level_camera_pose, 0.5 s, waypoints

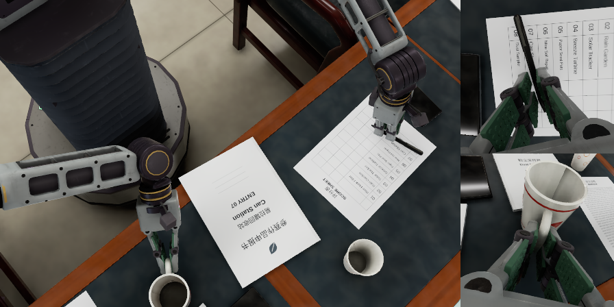R -122 1004 131, 12 65 -75, -99 0 -16, 10. L 384 1026 441, 19 97 -13, -55 0 -84, 11. Camera 1078, 1 94 35, 100 -1 0
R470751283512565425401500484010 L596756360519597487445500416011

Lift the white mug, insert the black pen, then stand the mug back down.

R472736290519564425403500476000 L584725356488599490466487407000
